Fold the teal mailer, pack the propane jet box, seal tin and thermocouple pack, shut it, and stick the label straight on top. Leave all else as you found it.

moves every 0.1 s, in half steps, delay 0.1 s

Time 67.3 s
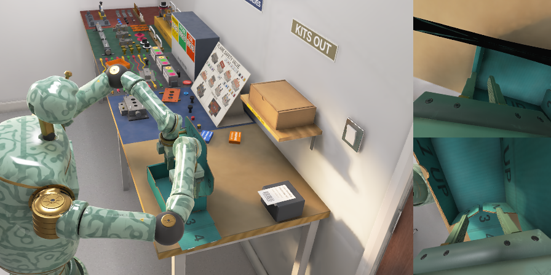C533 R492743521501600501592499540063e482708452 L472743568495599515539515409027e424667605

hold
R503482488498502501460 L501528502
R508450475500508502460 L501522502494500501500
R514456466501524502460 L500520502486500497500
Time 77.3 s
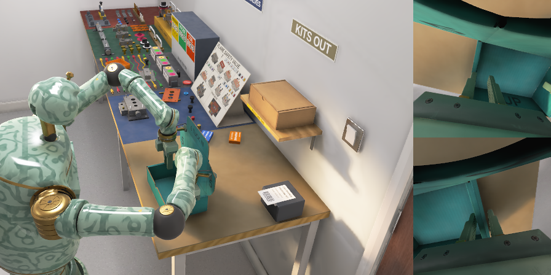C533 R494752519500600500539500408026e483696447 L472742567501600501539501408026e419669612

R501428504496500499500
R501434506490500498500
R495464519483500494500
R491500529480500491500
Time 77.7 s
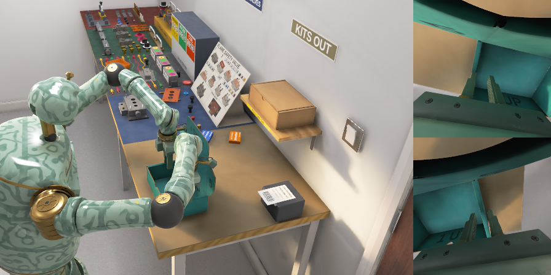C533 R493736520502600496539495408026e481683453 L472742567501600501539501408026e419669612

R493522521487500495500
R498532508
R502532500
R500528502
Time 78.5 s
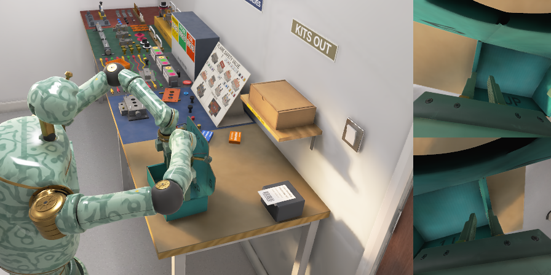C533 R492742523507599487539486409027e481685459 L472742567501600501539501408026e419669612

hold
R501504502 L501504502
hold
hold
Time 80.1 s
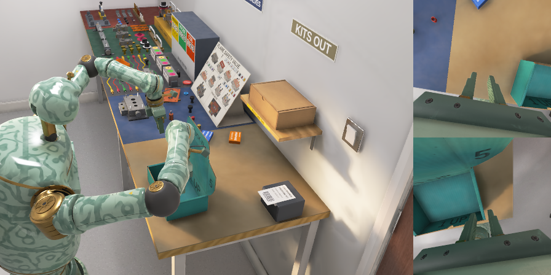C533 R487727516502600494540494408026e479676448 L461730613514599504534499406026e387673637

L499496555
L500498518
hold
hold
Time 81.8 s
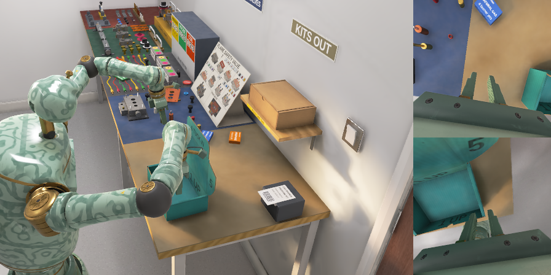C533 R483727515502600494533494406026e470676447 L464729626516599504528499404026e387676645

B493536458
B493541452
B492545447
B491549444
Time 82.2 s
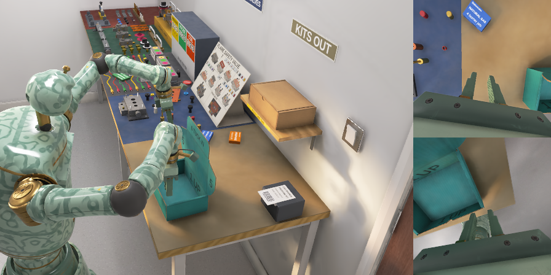C533 R476727513501600494521494402026e458676447 L471729625517599502515499401026e395676653

B491552441
B492553439
B491554438
B491554437
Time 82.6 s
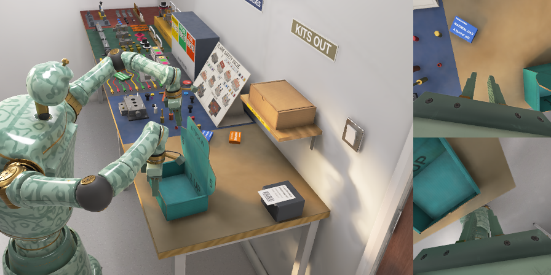C533 R466727512500600494503494400026e435676450 L481729623517599499497499400026e411676664

B491554438
B491552440
B492549443
B492546447
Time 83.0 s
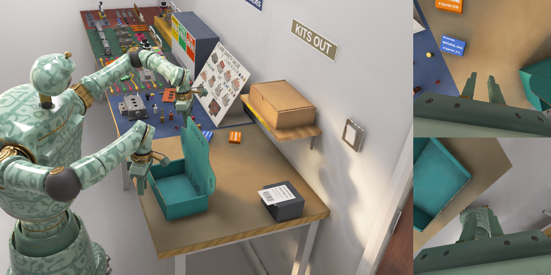C533 R454727513498600494484493402026e413676458 L491729619516599496478499402026e430676672

B493542451
B493538456
B494533463
B495527469
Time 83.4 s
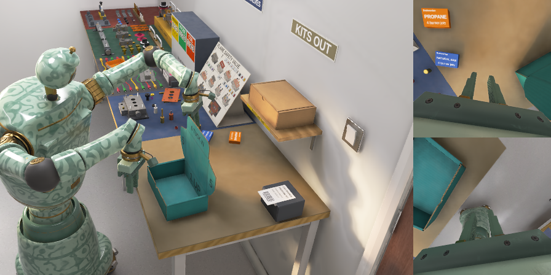C533 R446727515497600494470493405026e396676467 L498729614515599493464499407026e447676676

B496521476
B497514483
B498508491
hold
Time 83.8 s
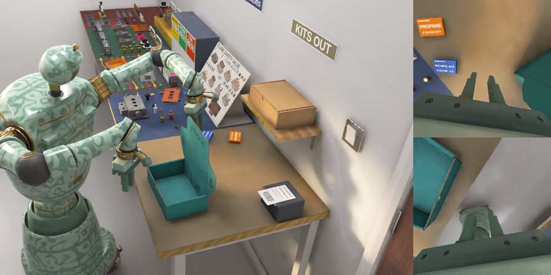C533 R443727516497600494463493407026e388676473 L501729612515599492458499409026e456676678

hold
hold
hold
hold
L532516528500492498540
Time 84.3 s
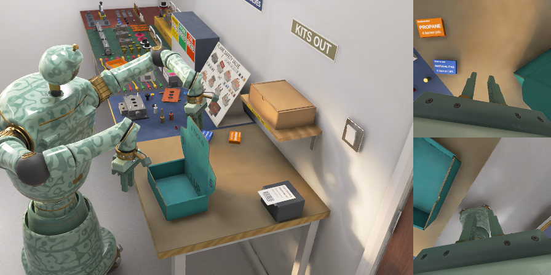C533 R443727516497600494463493407026e388676474 L501729612515599492458499409026e456676678

L565532553499486496540
L577540564499484496540
L577540564499482494540
L575538563499482494528
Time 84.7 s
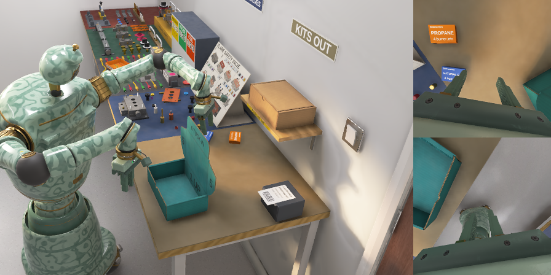C533 R443727516497600494463493407026e388676474 L515736623518598494467500406095e456682680

L575538563499482494500
L577538564498482493500
L576538562498482493500
L567534555499484494500e511516482
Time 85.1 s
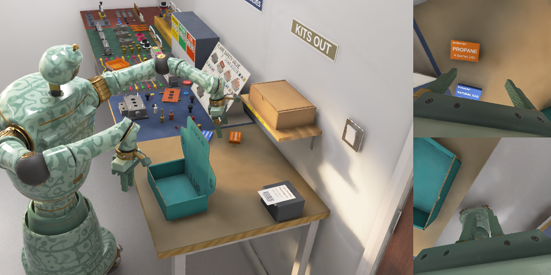C533 R443727516497600494463493407026e388676474 L529743636522598495479500402108e458687679

L555528546499488494500e513510479
L533514526e507510487
L510504509501498496500
hold
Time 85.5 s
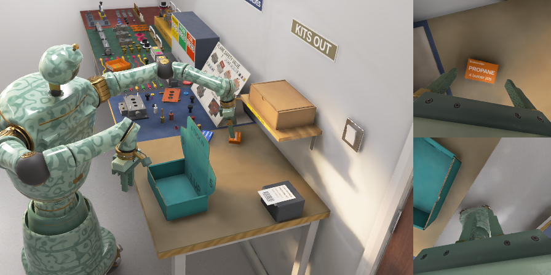C533 R443727516497600494463493407026e388676474 L541750645525597496487499401108e461690675

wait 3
L500498500
hold
hold
L502516500
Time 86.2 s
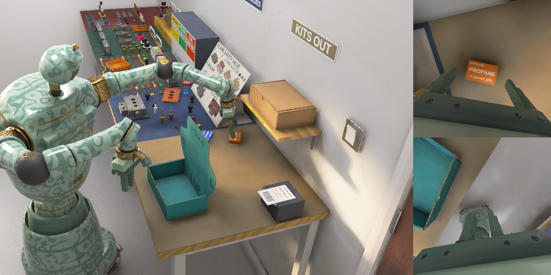C533 R443727516497600494463493407026e388676474 L541750645526597497488500401108e461690675

L506534499
L507542498
L505538497
L502522499
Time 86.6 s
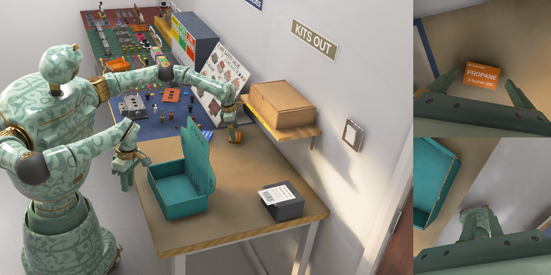C533 R443727516497600494463493407026e388676474 L543757645526597497488500401108e462694673

hold
hold
L500498500500500500469
hold
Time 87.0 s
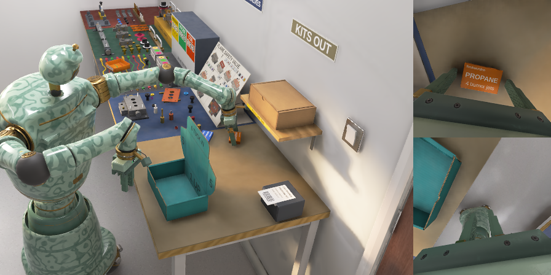C533 R443727516497600494463493407026e388676474 L543759645526597497488500401108e463694673

hold
hold
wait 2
R494498455 L492472500
R491498411 L484446498
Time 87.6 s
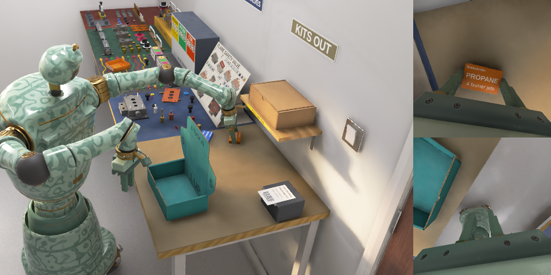C533 R443727515497600494463493407026e386676472 L543759645526597497488500401079e462693673

R487498394 L463438483500498500500
R486500396 L442448469500496500500
R488500398 L424462465500494500500e472468540
R490498405 L412472464500494500500
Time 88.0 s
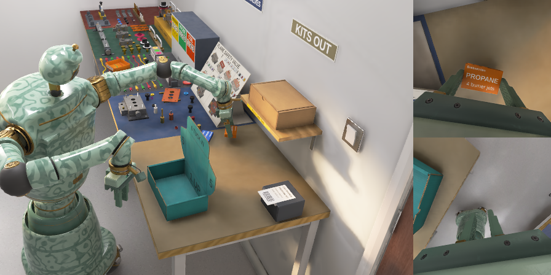C533 R441727495497600495463494407026e378679465 L536748641526596497489500401079e459689678

R492498440 L403480468500496500500
L400486472498496500500
R500498502 L399490474498496500500
L398492471500496500500
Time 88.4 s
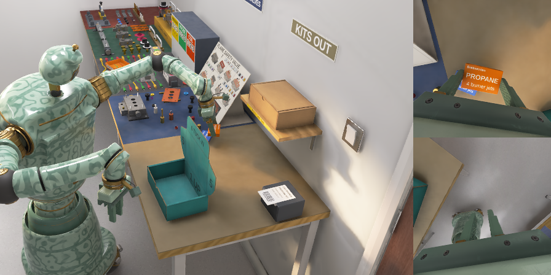C533 R439727481497600494463494407026e373682462 L513742633528596498493500400079e450686690

L399492467500496500500
L400492463500496502500
L403492458500494502500
L407490453500492502500
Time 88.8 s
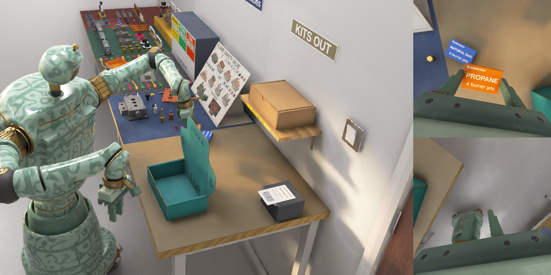C533 R439727482497600494463493407026e373682462 L491741625529596499497500400079e448684692

L413488442500492502500e518456461
L422484432500490502500e525440440
L435482420500488502500e530434419
L447480413500488502500e528434400
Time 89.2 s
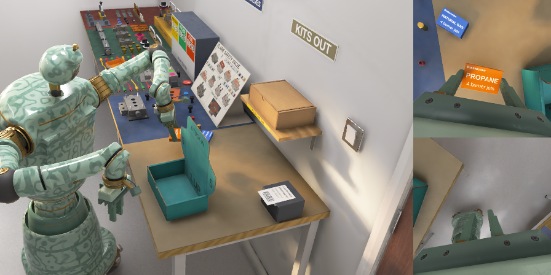C533 R440727482497600494463493407026e373682462 L475738613529596500503499400079e451676684

L463478405500486502500
L477478400499484504500
L490480397499484504500
L500484397500484502500
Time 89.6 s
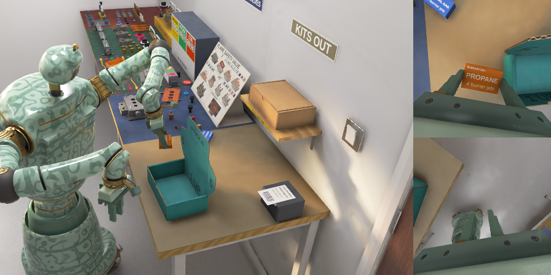C533 R440727482497600494463493407026e373682462 L467733590527596504515500401079e457660654

L508490397500484502500
L513496396500482502500
L513508396498480501500
L513524404496480501500
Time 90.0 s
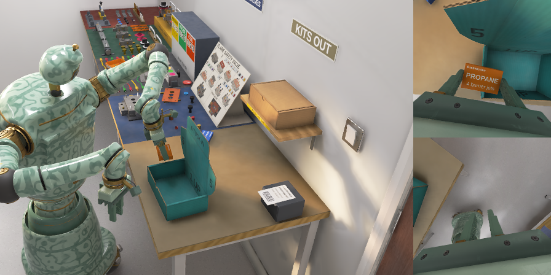C533 R440727482497600494463493407026e373682462 L469731571525596509527501404079e457658635

L510546426498484500500
L504568451498488500500
L500584475
L500588492
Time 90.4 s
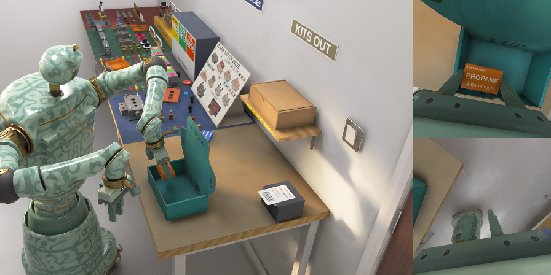C533 R440727481497600494463493407026e373682462 L472743554524597511539501408079e458667615

L498576500
L498558500
L498530500
hold
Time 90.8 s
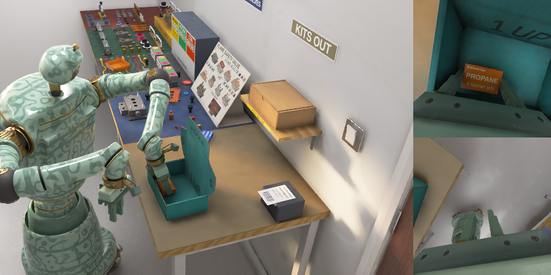C533 R440727482497600494463493407026e373682462 L472758554524597511539501408079e460674613

hold
L498504501500500500515
hold
hold
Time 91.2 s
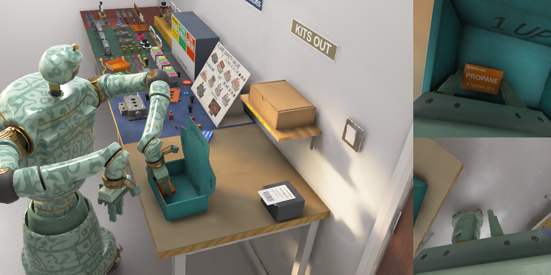C533 R439727482497600494463493407026e373682462 L471759554524597511539501408094e460674613

hold
L500494500
L500466500
L500434500
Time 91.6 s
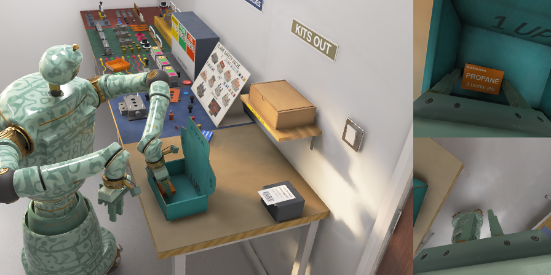C533 R440727482497600494463493407026e373682462 L472756554524597510539500408094e459672613

L498410501
L498404510500502502500
L495426538499510506500
L491456570496520507500
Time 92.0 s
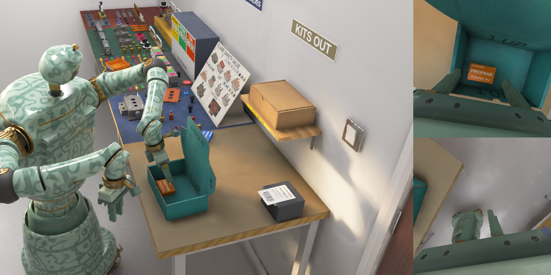C533 R439727481497600494463493407026e373682462 L471739555523597509537500407094e457664617

L490480592496528509500
L490492602496534509500
L491498605496536509500
L492502603496536507500
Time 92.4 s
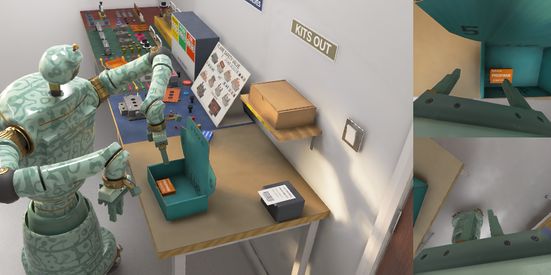C533 R440727482497600494463493407026e373682462 L469735576518598501515498401094e460662641

L492504601497536503500
L494504601498538501500
L494504601500538502500
L493506603498538501500
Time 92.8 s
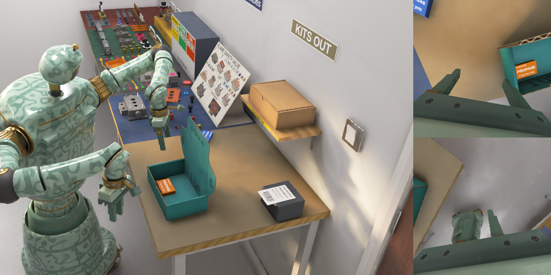C533 R440727482497600494463494407026e373682462 L467735598515599492487494401094e457671670

L493508605498538500500
L493508607499536498500
L491508607499534496500
L490508609499534496500
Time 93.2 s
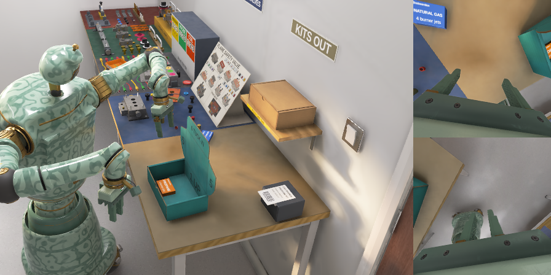C533 R440727482497600494463493407026e373682462 L466736621513598486460492409094e445686696

L490508611500532498500
L488508610500530498500
L486508610501526496500
L485508612501524496500e403576526
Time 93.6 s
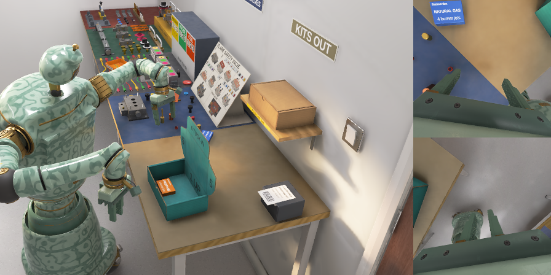C533 R440727482497600494463493407026e373682462 L463738644512597481439492421094e423705712

L483508611502522499500e415564512
L483506603502518499500e422538508
L487504563e449512506
L494502523
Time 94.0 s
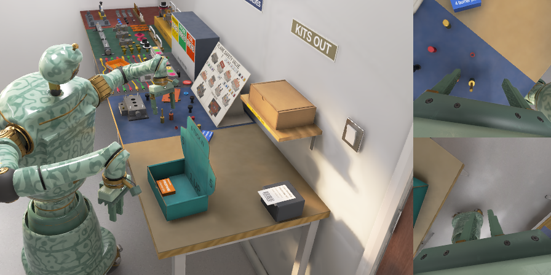C533 R439727482497600494463493407026e373681462 L459739667512597479428494431094e403719715

R500500498
hold
L496500509502502500500
L489502547502506500500e466496504
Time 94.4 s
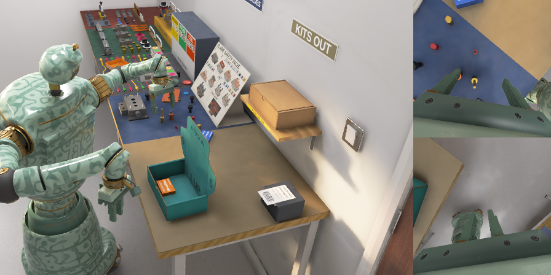C533 R440727482497600494463493407026e373682462 L459739668511597480427494431094e401719716

L481502586500508500500e435490507
L475502605501508502500e424478508
Re500500500 L472502608503506503500e431472504
L470502608503502503500e436468501
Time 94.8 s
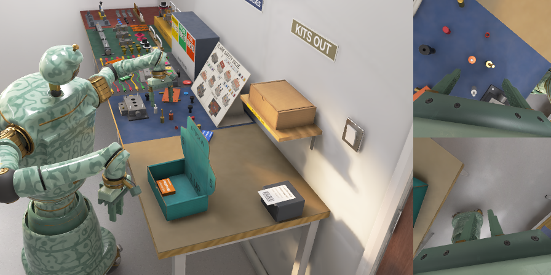C533 R440727482497600494463493407026e373682462 L455740687509598480424494436094e389717717

L466502607505500503500e443470498
L464500607507498506500e455472497
L462500606506496508500e468480496
L458502605506492508500e470474497
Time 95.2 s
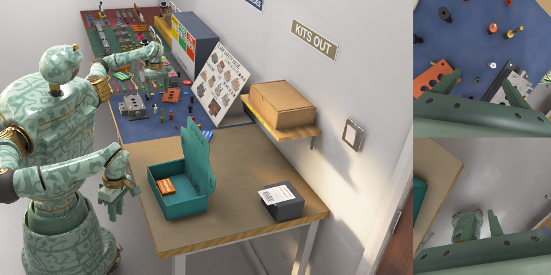C533 R439727482497600494463493407026e373682462 L447740710505598483424493435094e377710716

L454502604508490508500
L450500603510490509500
L449502601512488509500e484480496
L447502600512486509500
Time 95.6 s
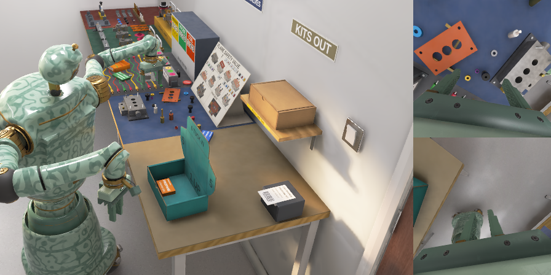C533 R439727482497600494463493407026e373682462 L436740733500599488429492430094e372705716

L443502599512486509500
L437504598514488510500
L434506595514488510500e500514500
L432508593514490510500
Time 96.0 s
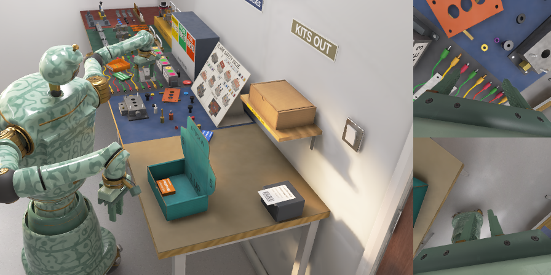C533 R439727482497600494463493407026e373682462 L421741757493600498438494422094e370704715

L431512590514492510500e504516499
L427514587517496508500e502520499
L424514583517500508500e508530500
L426518575514504510500
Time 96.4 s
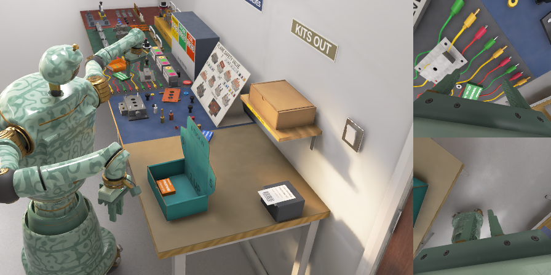C533 R439727482497600494463493407026e373682462 L405743776487599508441498420094e372709715

L433520566512508509500
L442518552509512506500
L451518540507512506500e508518500
L457516535507512506500e506512501
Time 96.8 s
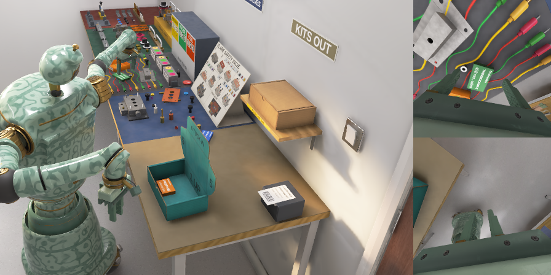C533 R439727482497600494463493407026e373682462 L393747787484598514435500424094e373712716

L463516532507512506500e502506500
L476510521
hold
hold
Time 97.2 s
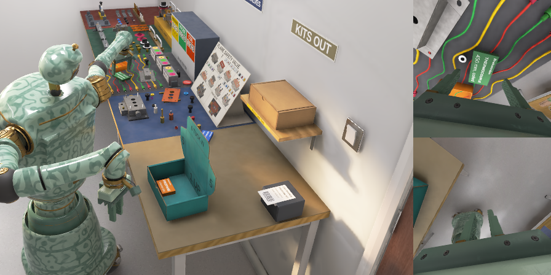C533 R439727482497600494463493407026e373682462 L386750792482597517431500428094e374713716

hold
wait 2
L502500500
hold
hold
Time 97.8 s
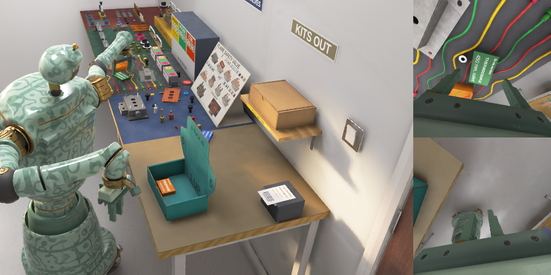C533 R439727482497600494463493407026e373682462 L386750792481597518431500428094e375713716

hold
L497518503
L494536507
L494542507
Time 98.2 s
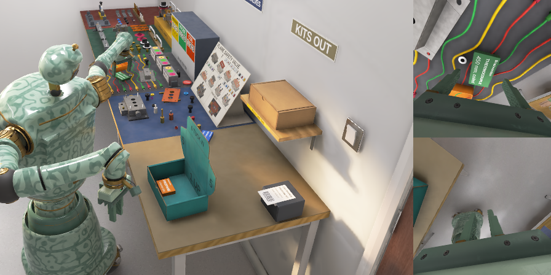C533 R439727481497600494463493407026e373682462 L386753792481597518431500428094e375714715

L494540507
L497522505
L500506502
hold
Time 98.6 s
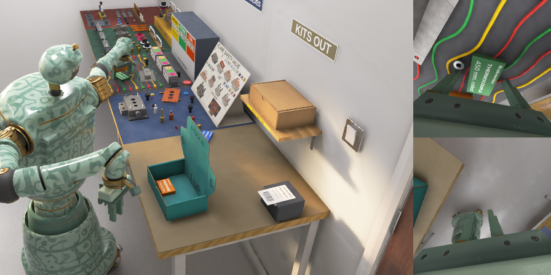C533 R439727482497600494463493407026e373682462 L385759794481597518431500428094e376716715

hold
hold
L500498500500500500461
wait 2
L498500500
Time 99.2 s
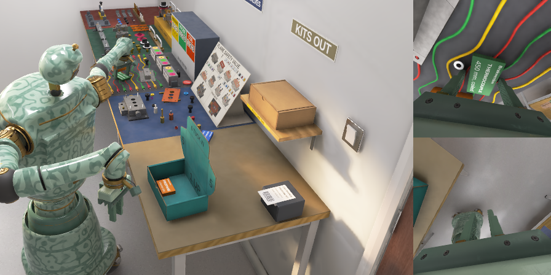C533 R439727482497600494463493407026e373682462 L385759794481597518431500428057e376716715

hold
hold
L500500500
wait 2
R479500511 L503472495
R456498522 L512446486
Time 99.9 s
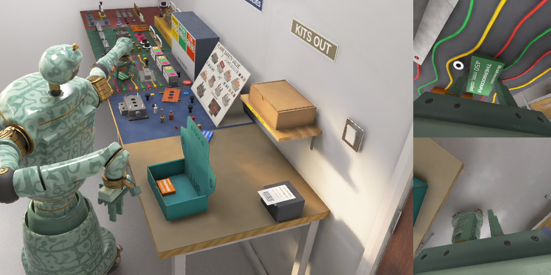C533 R438727483497600494463493407026e372682461 L386757793481597518431500428057e375716715

R447498522 L526440467498496500500
R452500521 L542448446498492500500
R470500513 L556456431498492500500
L560460422496490501500
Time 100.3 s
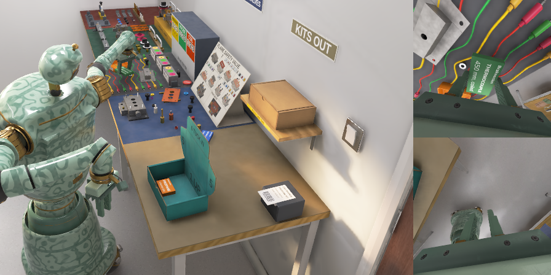C533 R428727487498600494463493407026e365681459 L395745782481597517434500425057e371715714

L561466416492488500500
R500500500 L562472412490490500500
L559476409490490498500
L558480407490488498500
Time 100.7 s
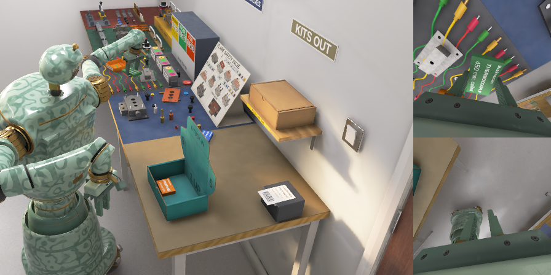C533 R428727487497600494463493407026e365680459 L407739766480597512439497421057e366706714

L556482405488488499500e502442499
L557484403488490499500
L557488403488490497500
L553490402489490495500e515460499
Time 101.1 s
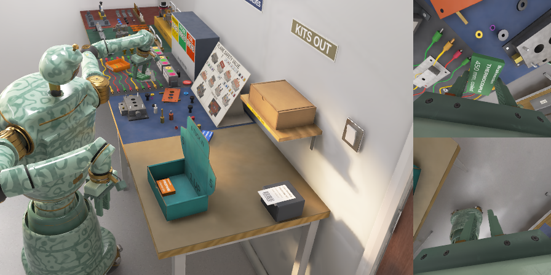C533 R428727487497600494463493407026e365681459 L420735745480598505445493417057e366693714

L549490401489490495500e516468500
L547492398488488497500e520470501
L546492396490488498500e524474502
L544494395491490496500e526480502
